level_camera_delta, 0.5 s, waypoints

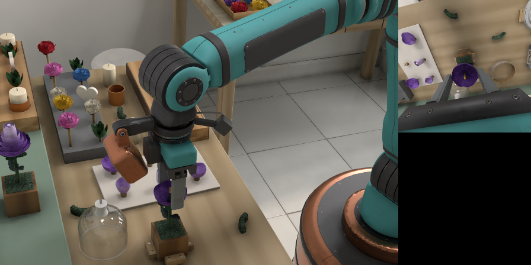R -18 688 772, 0 100 0, 36 0 -93, 59. Camera 835, 3 59 81, 100 -5 0

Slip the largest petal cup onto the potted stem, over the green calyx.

R500502499500500500515
